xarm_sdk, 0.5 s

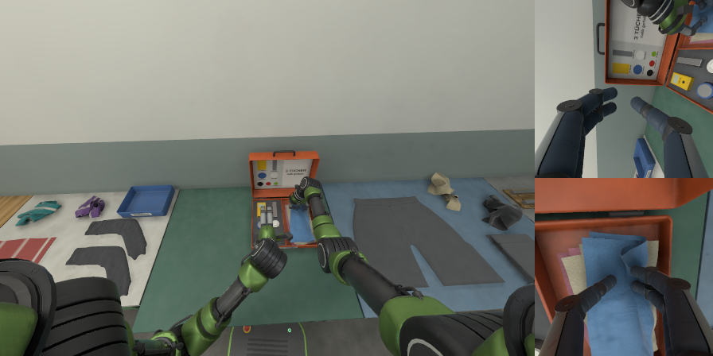R 670 -159 41, 13 -24 -96, 7 -97 25, 19, tips 0 -19 145, 12 17 147, -12 17 147. L 470 22 310, 97 8 -21, -21 -2 -98, 18, tips 0 18 145, 12 -17 147, -12 -17 147. Base. Camera 113 3 913, 67 3 -74, 4 -100 0
right.set_servo_cartesian([669.7, -159.2, 40.7, 165.6, -6.5, 5.6])
right.set_gripper_position(125)
right.move_thumb(0.0, -18.6, 145.4)
right.move_index(11.5, 17.2, 146.8)
right.move_middle(-11.5, 16.9, 146.5)
left.set_servo_cartesian([470.1, 22.3, 310.5, -102.4, -0.1, -85.2])
left.set_gripper_position(123)
left.move_thumb(0.0, 18.2, 145.5)
left.move_index(11.5, -17.3, 146.7)
left.move_middle(-11.5, -17.1, 146.6)
base.move(0.0, 0.0, 0.0)

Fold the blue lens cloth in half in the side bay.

right.set_servo_cartesian([669.7, -159.2, 33.6, 164.5, -6.0, 5.8])
right.set_gripper_position(126)
right.move_thumb(0.0, -19.1, 145.5)
right.move_index(11.5, 16.8, 146.5)
right.move_middle(-11.5, 16.7, 146.6)
left.set_servo_cartesian([470.4, 22.1, 310.8, -102.4, -0.1, -85.3])
left.move_thumb(0.0, 18.1, 145.4)
left.move_index(11.5, -17.2, 146.8)
left.move_middle(-11.5, -16.6, 146.7)
base.move(0.0, 0.2, 0.0)
